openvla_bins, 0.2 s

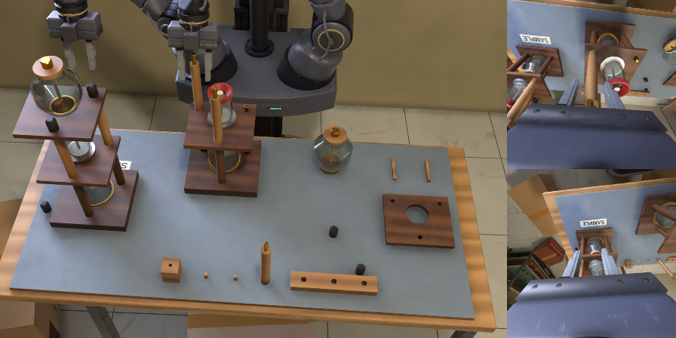R -406 -250 1392, -1 79 62, 100 6 -5, 38. L -136 -220 1372, -3 84 55, 100 6 -4, 48. Base. Camera 1280, 0 -60 -80

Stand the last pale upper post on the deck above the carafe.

128 128 128 128 128 128 88 128 119 122 128 128 128 111 128 128 128
